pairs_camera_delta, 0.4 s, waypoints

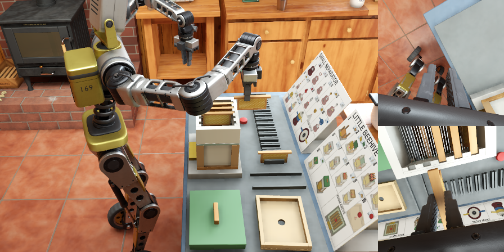R 210 -108 1341, 5 79 61, 2 -61 79, 13. L -9 -297 1725, 3 79 61, 76 38 -53, 18. Base. Camera 1877, -4 -79 -61

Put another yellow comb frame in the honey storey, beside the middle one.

R: position x=-115 y=+5 z=-15 rotation rx=+0.1 ry=-0.3 rz=+0.4 grip=-13 | L: position x=+0 y=+0 z=+0 rotation rx=+0.1 ry=+0.0 rz=+0.0 | base forward=+0 left=+0 turn_left=+0.0
